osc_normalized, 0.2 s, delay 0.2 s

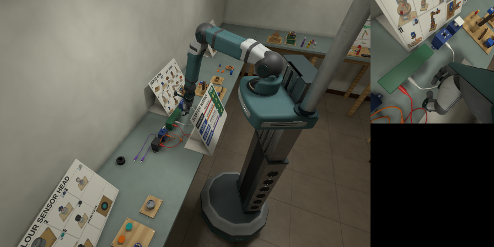R 409 -279 96, 25 53 -81, -26 -77 -58, 11, tips 17 29 106, 19 65 108, 7 44 69. Base. Camera 430 766 1043, -2 -72 -70, -100 3 0

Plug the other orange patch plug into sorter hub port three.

[0.022, 0.164, -0.044, 0.091, 0.191, -0.258, 0.64, 0.000, 0.000, 0.000, -0.004, -0.006, 0.001, 0.000, 0.000, 0.000, 0.000, 0.000, 0.000]
